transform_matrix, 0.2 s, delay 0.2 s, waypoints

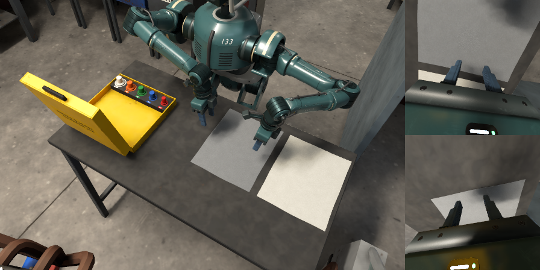R 363 116 94, 1 16 -99, -100 0 -1, 50. L 359 335 86, -1 -16 -99, -100 -4 2, 50. Base. Camera 1059 506 1046, -52 -31 -80, -51 86 0
right matrix: 0.001 -1.000 0.009 0.363 -0.987 0.000 0.161 0.116 -0.161 -0.009 -0.987 0.094; gripper: 0.050
left matrix: 0.043 -0.999 -0.008 0.359 -0.986 -0.041 -0.162 0.335 0.161 0.015 -0.987 0.086; gripper: 0.050
base: 0.000 0.000 0.000

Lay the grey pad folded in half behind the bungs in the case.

right matrix: -0.017 -1.000 0.008 0.359 -0.985 0.018 0.172 0.146 -0.173 -0.005 -0.985 0.092
left matrix: -0.009 -1.000 -0.014 0.360 -0.985 0.011 -0.173 0.366 0.173 0.012 -0.985 0.085
